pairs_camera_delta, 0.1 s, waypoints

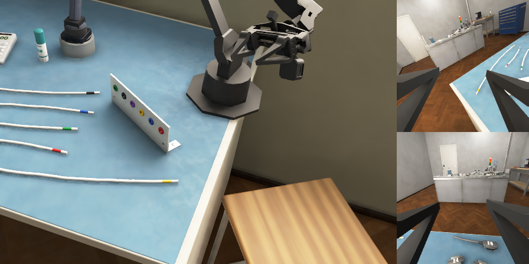R -874 -336 794, -19 71 -68, -97 -22 4, 66. L 97 -144 765, -72 55 -42, -64 -28 72, 66. Camera 1407, 10 -72 -68

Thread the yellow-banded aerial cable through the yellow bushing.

R: position x=+0 y=+0 z=+0 rotation rx=+0.5 ry=-0.3 rz=-0.1 | L: position x=-41 y=+39 z=+0 rotation rx=+8.8 ry=+11.4 rz=-1.3
